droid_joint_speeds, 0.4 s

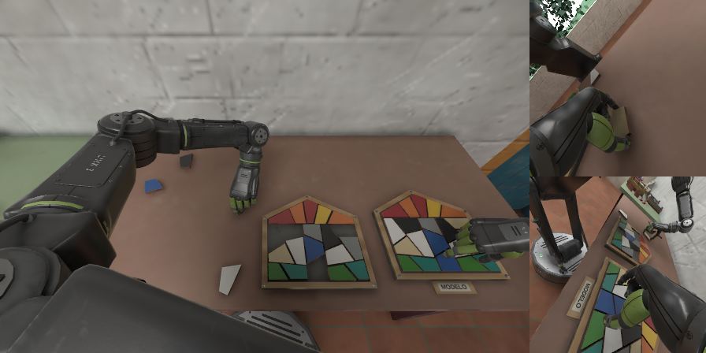R joints 60 71 -73 82 120 -80 -98, 402 -382 81, 0 0 -100, -18 98 0, 44, tips 15 6 125, 15 87 125, 6 44 74, -10 40 66, -21 39 59. L joints 74 31 -100 73 107 -96 -138, 414 202 15, 0 0 -100, 100 2 0, 38, tips 15 -10 124, 15 -83 126, 6 -44 74, -10 -40 66, -22 -39 60. Torso joints 464. Base. Camera 95 22 606, 58 19 -79, 31 -95 0

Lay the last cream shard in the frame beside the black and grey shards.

[0.00, 0.00, 0.00, 0.00, 0.00, 0.00, 0.00, 0.54, 0.000, 0.000, 0.000, 0.000, 0.000, 0.000, 0.000, 0.000, 0.000, 0.000, 0.000, 0.000, 0.000, 0.000, 0.000, 0.03, 0.02, 0.02, 0.05, 0.01, -0.03, 0.03, 0.78, 0.003, -0.034, -0.005, 0.003, 0.032, -0.005, 0.000, 0.000, -0.010, 0.000, 0.002, -0.008, 0.002, 0.000, -0.008, 0.000, 0.000, 0.000, 0.000]
